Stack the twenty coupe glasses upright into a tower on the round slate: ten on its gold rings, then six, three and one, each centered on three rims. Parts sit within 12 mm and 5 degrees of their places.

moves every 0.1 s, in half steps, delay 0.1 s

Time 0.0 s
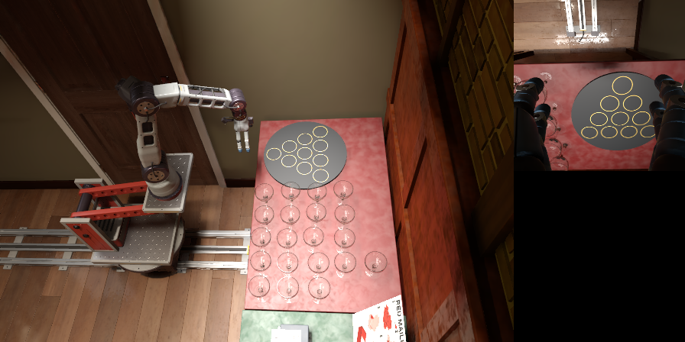C556 R427899565500600500506500600126t518426647i518574647m482574647r482426647e342800543

hold
B502500496
B508500487
B516500473
B525500459
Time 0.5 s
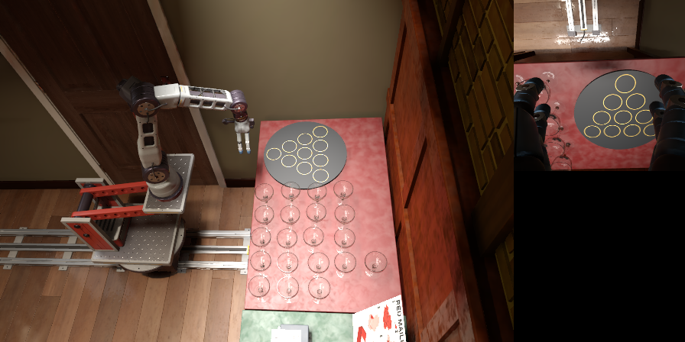C556 R429899561501600500509500600126t518426647i518574647m482574647r482426647e343800541

B533501446
B540503436
B545505428
B548507422
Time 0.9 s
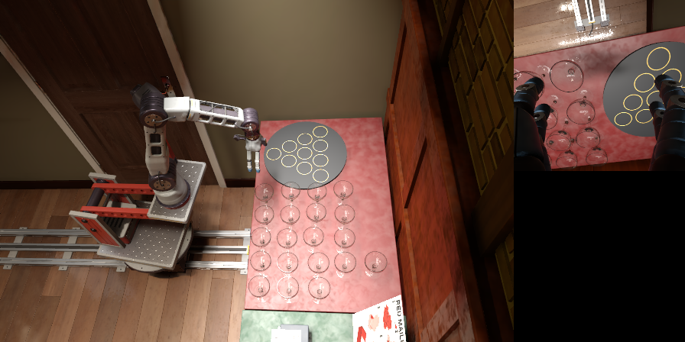C556 R443899531500600500524500597126t518426647i518574647m482574647r482426647e355800527

B550510419
B550513418
B547516421
B543517426
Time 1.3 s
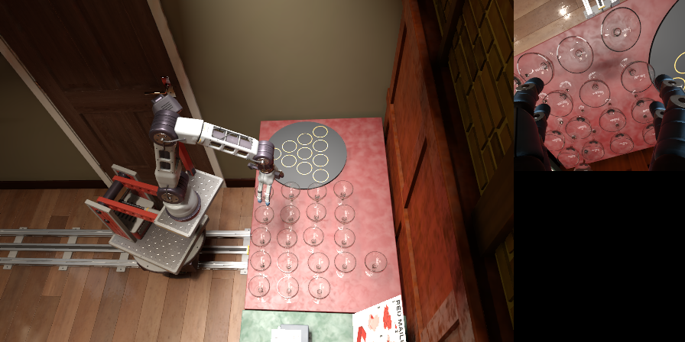C556 R457899488500600500545500589126t518426647i518574647m482574647r482426647e369800503

B537517434
B531516443
B523514455
B516510468
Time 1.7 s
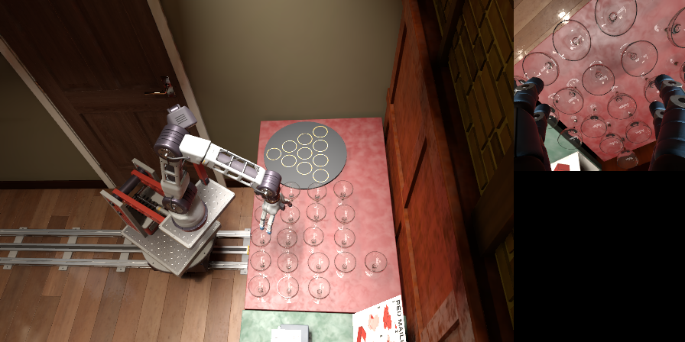C556 R461899459500600500559500581126t518426647i518574647m482574647r482426647e378800485

B509505482
hold
hold
hold
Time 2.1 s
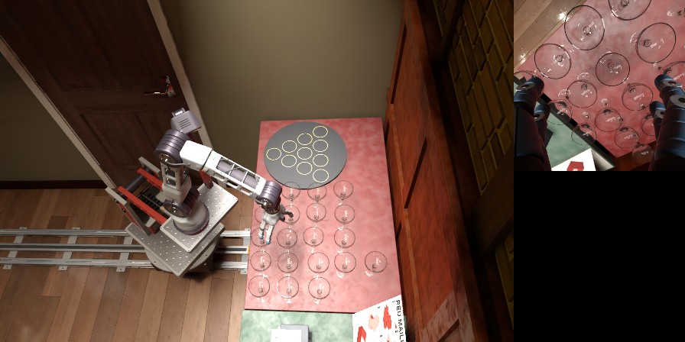C556 R461899448500600500564500577126t518426647i518574647m482574647r482426647e379800479

hold
hold
R511500497500504500500t500503500i500497500m500497500r500503500
R524502493502510501500t500507500i500493500m500493500r500507500
R546504486503520504500t500508500i500495500m500495500r500505500
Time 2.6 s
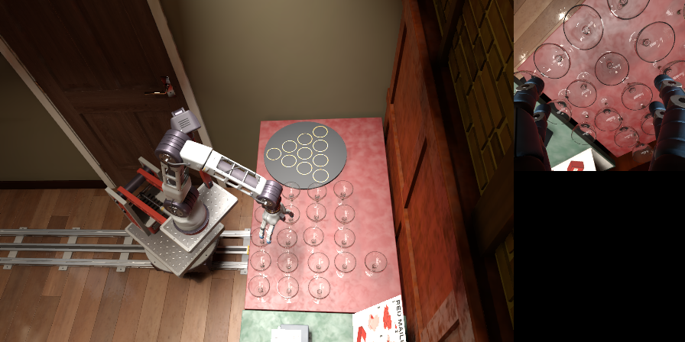C556 R462899447500600500565500576126t518428647i518572647m482572647r482428647e380800479

R565504480504532505500t500504500i500496500m500496500r500504500
R588506474508546506500t500502500i500496500m500496500r500504500
R602506470510558507500t500501500
R608508467511566506500t500502500
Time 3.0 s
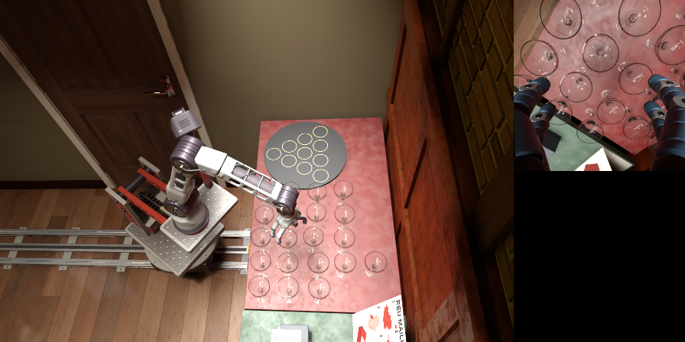C556 R476900443497600505582500557115t518434647i518565647m482565647r482435647e393805474

R608506467512570504500t500502501i500495501m500495501r500505501
R609506465514574503500t500511502i500483502m500483502r500517502
R608508467515576501500t500501499i500500499m500500499r500500499
R606508466516580499500t500505500i500493500m500493500r500507500
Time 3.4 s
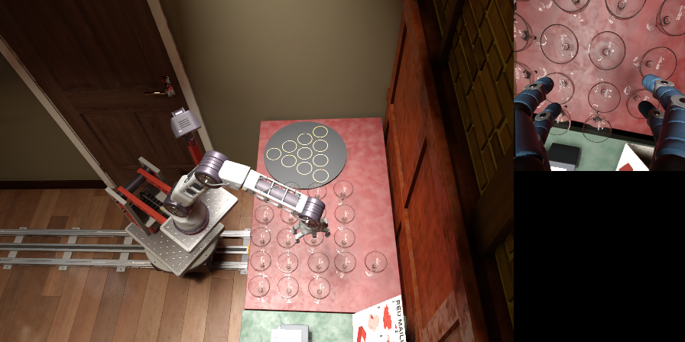C556 R498901437498599515599501511098t518441648i518555648m482555648r482445648e413817464

R605508468515582497500t500495498i500509498m500510498r500490498
R606508466514582494500
R607506469514582491500m500507499r500493499
R607506469513584489500t500498500
